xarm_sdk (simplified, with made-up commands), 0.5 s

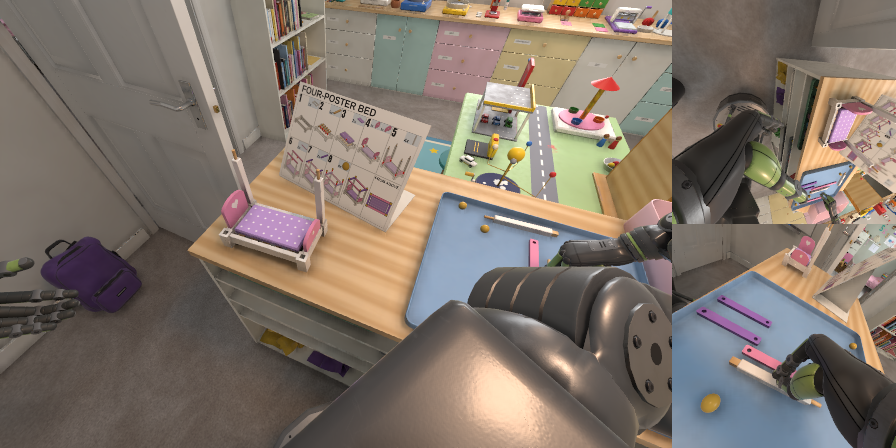R 13 -636 52, -10 18 -98, 88 48 0, 0, tips 13 43 123, 24 47 125, 6 54 125, -10 41 61, -21 40 55. L 503 173 247, -24 -95 -18, -18 -14 97, 96, tips 15 12 123, 21 -106 124, 4 -106 125, -13 -107 122, -28 -104 102. Base. Head -37 49. Camera 82 -48 619, 52 -39 -76, -61 -80 0
right.set_servo_cartesian([13.3, -636.1, 52.1, -179.8, -11.6, 118.6])
right.set_gripper_position(0)
right.move_thumb(12.6, 42.7, 123.3)
right.move_index(23.6, 47.1, 124.6)
right.move_middle(6.4, 54.0, 125.1)
right.move_ring(-10.3, 40.7, 60.8)
right.move_little(-21.2, 40.2, 54.9)
left.set_servo_cartesian([503.1, 172.6, 247.4, 100.5, -7.8, -15.3])
left.set_gripper_position(850)
left.move_thumb(15.0, 12.0, 123.1)
left.move_index(21.1, -105.6, 124.2)
left.move_middle(4.0, -106.2, 125.3)
left.move_ring(-12.6, -106.9, 121.5)
left.move_little(-28.1, -104.4, 102.2)
base.move(0.0, 0.0, 0.0)
head.move(-37.3, 49.5)

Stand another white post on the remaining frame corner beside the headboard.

right.set_servo_cartesian([13.8, -636.2, 37.2, -179.8, -11.6, 118.6])
right.move_thumb(13.6, 45.7, 122.3)
right.move_index(23.9, 48.9, 124.9)
right.move_middle(6.2, 52.7, 124.7)
right.move_ring(-10.5, 40.9, 60.5)
right.move_little(-20.6, 40.2, 54.8)
left.set_servo_cartesian([503.1, 172.8, 247.4, 100.4, -7.8, -15.3])
base.move(-0.1, 0.0, 0.0)
